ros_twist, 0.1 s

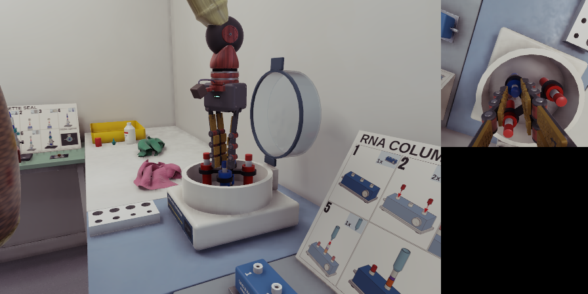R 591 -234 1004, 0 1 -100, -16 99 1, 23. Base. Camera 150 -755 1204, 61 75 -24, 77 -63 -1

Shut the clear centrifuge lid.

twist: {linear: {x: 0.000, y: 0.000, z: 0.000}, angular: {x: 0.00, y: 0.00, z: 0.00}}
gripper: {position: 0.023}
cmd_vel: {linear: {x: 0.000, y: 0.000}, angular: {z: 0.00}}
